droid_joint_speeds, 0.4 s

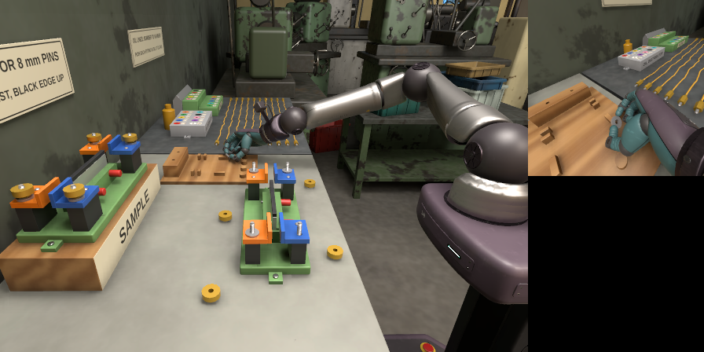R joints 90 79 71 90 55 -19 -71, 590 -399 16, 64 29 -71, 48 -87 8, 11, tips 18 28 107, 18 63 108, 7 44 74, -9 40 66, -21 39 59. Torso joints 624. Base. Camera 502 531 408, -3 -90 -44, -100 2 1

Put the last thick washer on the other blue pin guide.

[0.00, 0.00, 0.00, 0.00, 0.00, 0.00, 0.00, 0.92, -0.001, 0.007, -0.003, 0.003, -0.006, -0.004, 0.000, 0.000, -0.007, -0.002, 0.000, -0.005, 0.000, 0.000, -0.003, 0.000, 0.000, 0.000, 0.000]
